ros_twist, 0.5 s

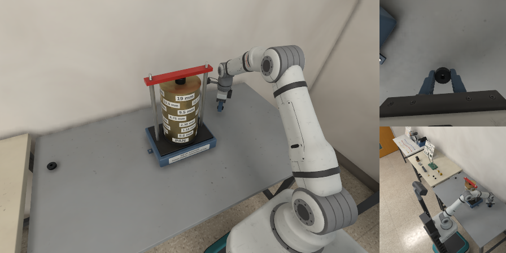R 679 -185 809, 0 0 -100, 68 -73 0, 32. Base. Camera 68 422 1489, 59 -40 -70, -53 -85 3

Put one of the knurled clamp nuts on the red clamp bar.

twist: {linear: {x: -0.010, y: 0.060, z: 0.173}, angular: {x: 0.00, y: 0.00, z: 0.70}}
gripper: {position: 0.014}
cmd_vel: {linear: {x: 0.000, y: 0.000}, angular: {z: 0.000}}
